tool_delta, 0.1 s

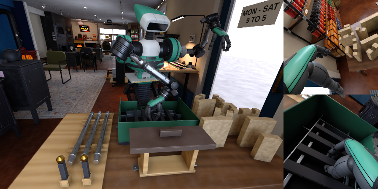R 87 414 643, 4 98 -17, -99 3 -10, 17, tips 15 31 125, 24 62 126, 7 62 126, -11 43 56, -22 42 51. L 511 30 934, 1 100 0, -41 0 91, 96, tips 15 12 123, 21 -106 124, 4 -106 125, -13 -107 122, -28 -104 102. Base. Camera 455, 2 38 92, 100 -4 0

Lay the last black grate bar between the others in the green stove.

R499500499501500500503t500498500i500501500m500502500r500500500l501500500 L500500500 B500500500
